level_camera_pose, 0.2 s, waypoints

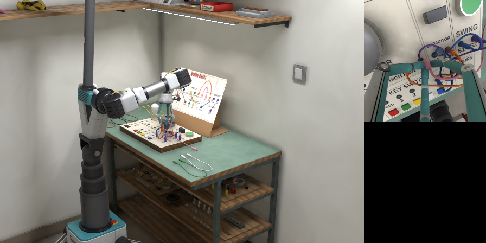R -101 1042 2787, -2 96 -27, -20 -27 -94, 4, tips 0 -7 198, 11 9 200, -4 1 198. Base. Camera 1935, 0 34 94, 100 0 0
R475761947498596473480473406004t500500500i500500500m500500500 B500500500

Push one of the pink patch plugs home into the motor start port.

R475759948498596472480472406004t500512496i483487492m515492493
